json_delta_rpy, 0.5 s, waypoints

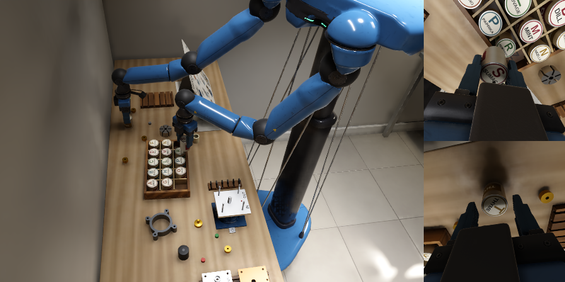R 602 -446 906, -1 0 -100, -25 -97 0, 59. L 431 -128 973, 1 0 -100, 44 -90 0, 42. Base. Camera 798 842 2017, -32 -63 -71, -91 41 5

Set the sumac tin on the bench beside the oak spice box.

{"right": {"position": {"x": 0.1, "y": 0.6, "z": 0.0}, "rotation": {"roll": -0.1, "pitch": -0.1, "yaw": -0.5}}, "left": {"position": {"x": -64.8, "y": 50.9, "z": -40.0}, "rotation": {"roll": 0.2, "pitch": 0.2, "yaw": 0.4}, "grip": 0.35}, "base": {"forward": 0.1, "left": 0.0, "turn_left": 0.0}}
